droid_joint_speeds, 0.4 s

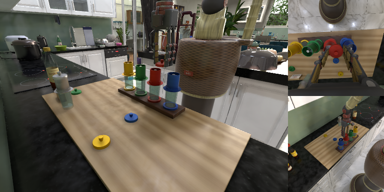R joints -4 6 39 102 1 33 2, 500 40 226, -1 1 -100, -3 100 1, 54. Torso joints 419. Camera 952 422 341, -61 -66 -43, -74 67 1

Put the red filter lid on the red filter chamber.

[0.13, 0.05, 0.02, -0.02, 0.00, -0.04, -0.13, 0.66, 0.000]
